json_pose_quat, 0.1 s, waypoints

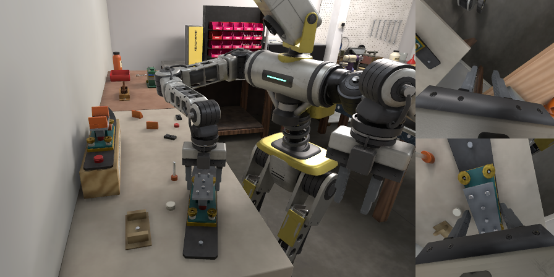R 402 38 72, 0 0 -100, -79 61 1, 66. L 334 388 216, -1 0 -100, -21 98 0, 34. Base. Camera 786 555 514, -55 -72 -42, -81 59 3
{"right": {"position": [0.402, 0.038, 0.072], "rotation": [0.000, 0.442, -0.897, -0.003], "gripper": 0.066}, "left": {"position": [0.334, 0.388, 0.216], "rotation": [0.004, 0.106, -0.994, 0.001], "gripper": 0.034}, "base": [0.000, 0.000, 0.000]}

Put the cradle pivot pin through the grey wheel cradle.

{"right": {"position": [0.402, 0.038, 0.075], "rotation": [0.001, 0.442, -0.897, 0.002]}, "left": {"rotation": [0.003, 0.102, -0.995, -0.001]}}
